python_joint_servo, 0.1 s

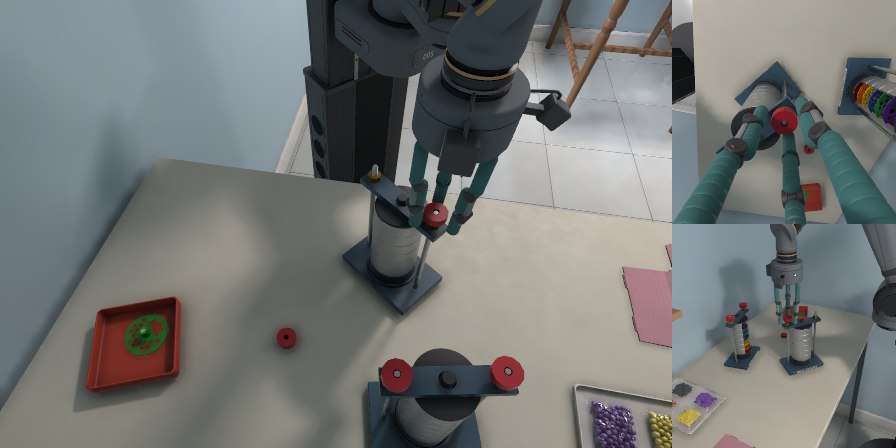R joints 14 28 16 108 -18 65 18, 453 -260 223, 0 -1 -100, 98 20 0, 41. Torso joints 797. Base. Camera 668 -539 657, -50 30 -81, 54 84 -2
arm.servo_j([0.246, 0.490, 0.283, 1.883, -0.317, 1.141, 0.322])
arm.gripper.move(0.041)
torso.move(0.797)
base.move(0.000, 0.000, 0.000)

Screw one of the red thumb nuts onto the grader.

arm.servo_j([0.320, 0.387, 0.274, 1.896, -0.317, 1.144, -0.132])
